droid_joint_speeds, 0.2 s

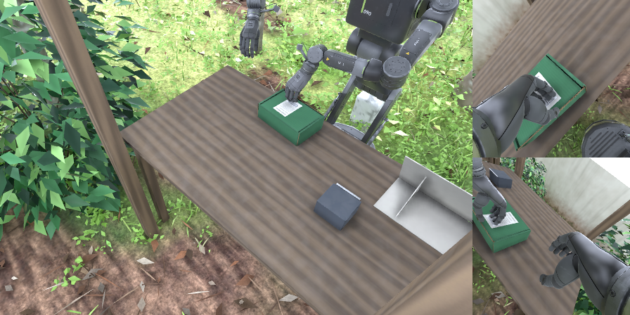R joints 59 82 -69 106 96 -38 -6, 454 -356 1013, 7 18 -98, 90 42 14, 57, tips 15 11 124, 21 83 125, 4 83 125, -13 84 122, -27 86 109. L joints 67 7 -86 85 48 -74 66, 445 -97 908, -25 -1 -97, -93 27 23, 26, tips 15 -32 124, 22 -73 128, 4 -73 130, -13 -64 122, -28 -65 109. Torso joints 378. Base. Camera 1454 580 1898, -44 -46 -77, -72 69 -1

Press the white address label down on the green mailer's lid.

[0.00, 0.00, 0.00, 0.00, 0.00, 0.00, 0.00, 0.40, 0.000, 0.000, 0.000, 0.000, 0.000, 0.000, 0.000, 0.000, 0.000, 0.000, 0.000, 0.000, 0.000, 0.000, 0.000, -0.09, 0.39, 0.10, 0.30, 0.03, 0.15, -0.05, 0.81, 0.000, 0.000, 0.000, -0.005, 0.040, -0.007, 0.000, 0.047, -0.019, 0.000, 0.000, 0.000, 0.000, 0.000, 0.000, 0.001, 0.000, 0.000, 0.00]
